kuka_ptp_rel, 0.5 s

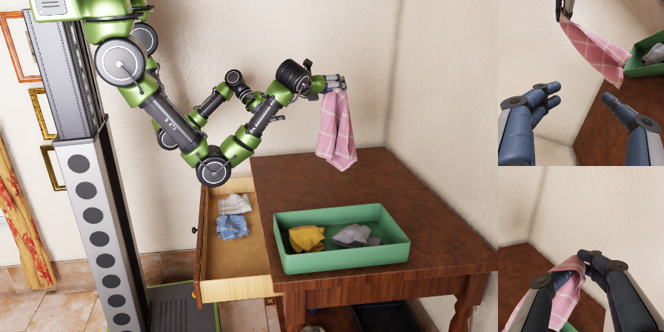R joints -3 25 115 43 -90 37, 715 -83 1237, 95 29 -14, 31 -76 57, 0, tips 0 -4 145, 12 3 147, -12 3 147. L joints 10 2 126 47 -99 -9, 578 127 1118, 82 -56 -9, -34 -37 -86, 59, tips 0 39 146, 12 -38 147, -12 -38 147. Torso joints 650. Base. Camera 249 -1213 1542, 12 89 -43, 99 -16 -5

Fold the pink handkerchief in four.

L: GRIP(59.7)
